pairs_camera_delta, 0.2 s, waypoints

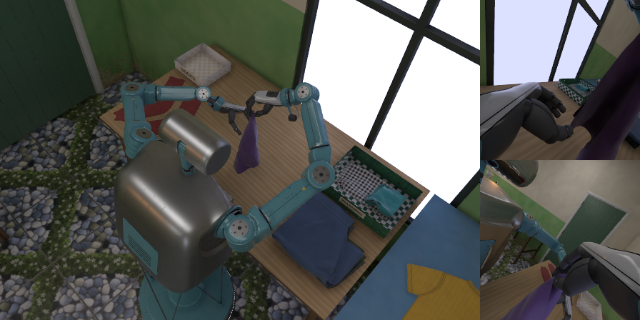R 45 -163 1544, -44 53 73, -83 -54 -10, 0, tips 14 44 122, 21 55 124, 5 54 124. L 17 -122 1755, 34 94 -3, -91 32 -26, 28, tips 15 -25 124, 21 -68 125, 4 -68 125. Base. Camera 1538, 3 -58 -82

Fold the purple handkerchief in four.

R: position x=+0 y=+0 z=+0 thumb thumb_x=+3 thumb_y=+13 thumb_z=-6 index index_x=-1 index_y=-11 index_z=-5 middle middle_x=+0 middle_y=-3 middle_z=-2 | L: position x=-1 y=+4 z=-2 rotation rx=+0.1 ry=-2.3 rz=-3.2 grip=+1 thumb thumb_x=+0 thumb_y=+0 thumb_z=+0 index index_x=+0 index_y=+0 index_z=+0 middle middle_x=+0 middle_y=+0 middle_z=+0 | base forward=+0 left=+0 turn_left=+0.0
